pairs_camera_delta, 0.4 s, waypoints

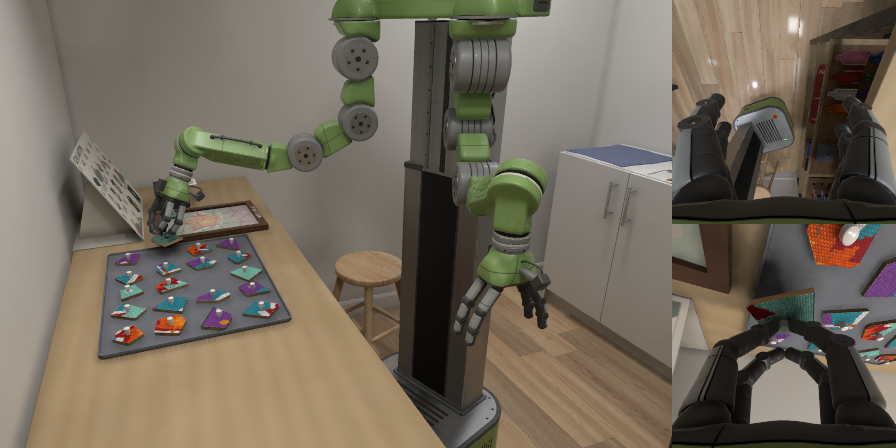R -477 18 1410, -34 94 -1, 70 25 -67, 8, tips 18 -11 147, 18 12 147, -18 8 144, -18 -7 144. L 290 177 916, 1 93 36, -94 13 -31, 126, tips 18 74 147, 18 -74 147, -18 -74 147, -18 74 147. Base. Camera 601, -1 -93 -37

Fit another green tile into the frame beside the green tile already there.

R: position x=+0 y=-28 z=+51 rotation rx=+0.4 ry=+26.3 rz=+10.7 grip=-8 thumb thumb_x=+0 thumb_y=+6 thumb_z=-2 index index_x=+0 index_y=-8 index_z=-3 middle middle_x=+0 middle_y=-1 middle_z=-1 ring ring_x=+0 ring_y=+1 ring_z=-1 | L: position x=+0 y=+0 z=+0 | base forward=+0 left=+0 turn_left=+0.0
